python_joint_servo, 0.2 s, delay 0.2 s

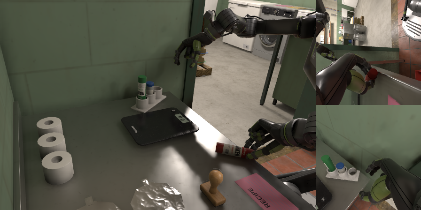R joints 78 25 -74 104 -137 85 -70, 546 -4 149, 16 45 -88, 90 -42 -5, 55, tips 16 12 124, 24 82 125, 6 81 125, -10 40 66, -21 39 59. L joints -31 24 45 137 85 -88 -100, 271 316 24, 61 2 -79, -3 100 1, 21, tips 14 -30 124, 24 -66 125, 6 -65 124, -10 -40 59, -21 -39 53. Torso joints 311. Camera 365 937 457, 25 -85 -47, -95 -31 5
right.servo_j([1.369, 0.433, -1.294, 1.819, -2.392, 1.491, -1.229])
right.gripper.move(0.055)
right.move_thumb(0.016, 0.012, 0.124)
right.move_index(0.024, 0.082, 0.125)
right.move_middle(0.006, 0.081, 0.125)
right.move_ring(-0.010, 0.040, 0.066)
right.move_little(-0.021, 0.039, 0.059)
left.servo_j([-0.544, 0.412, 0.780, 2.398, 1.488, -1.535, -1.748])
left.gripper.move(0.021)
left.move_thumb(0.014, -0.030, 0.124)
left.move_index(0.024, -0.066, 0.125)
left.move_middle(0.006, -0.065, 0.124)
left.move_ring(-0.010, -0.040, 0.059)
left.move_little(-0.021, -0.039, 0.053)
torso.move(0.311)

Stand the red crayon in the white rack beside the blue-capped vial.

right.move_little(-0.021, 0.039, 0.060)
left.servo_j([-0.431, 0.546, 0.802, 2.409, 1.595, -1.559, -1.466])
left.gripper.move(0.006)
left.move_thumb(0.017, -0.049, 0.118)
left.move_index(0.022, -0.054, 0.121)
left.move_middle(0.006, -0.057, 0.121)
left.move_ring(-0.010, -0.041, 0.057)
left.move_little(-0.021, -0.040, 0.052)
